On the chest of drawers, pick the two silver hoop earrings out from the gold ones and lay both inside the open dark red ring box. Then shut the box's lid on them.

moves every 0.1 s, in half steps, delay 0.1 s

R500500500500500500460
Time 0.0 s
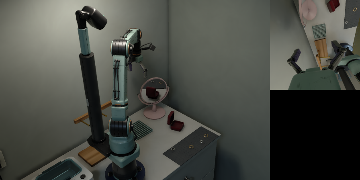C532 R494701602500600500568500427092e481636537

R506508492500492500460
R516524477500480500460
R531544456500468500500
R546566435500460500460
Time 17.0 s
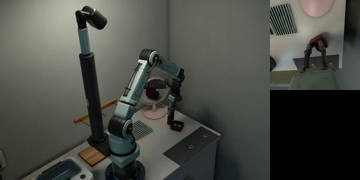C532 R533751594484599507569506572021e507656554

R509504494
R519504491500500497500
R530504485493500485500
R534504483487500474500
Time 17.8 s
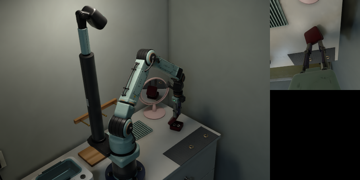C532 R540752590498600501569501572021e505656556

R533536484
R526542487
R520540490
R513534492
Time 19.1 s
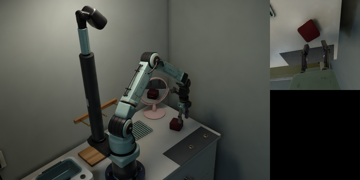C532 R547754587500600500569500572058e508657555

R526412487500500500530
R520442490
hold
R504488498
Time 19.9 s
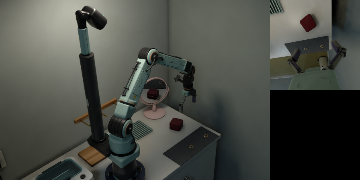C532 R551739585500600500569500572091e507652550

hold
hold
hold
hold
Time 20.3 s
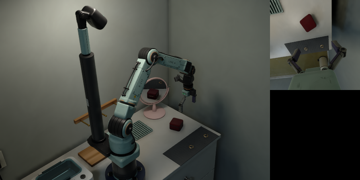C532 R551739585500600500569500572091e507652551

hold
hold
hold
hold
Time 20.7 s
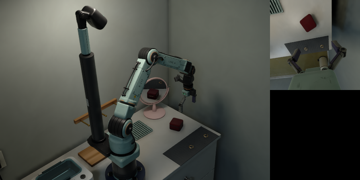C532 R551740585500600500569500572091e507652551

done
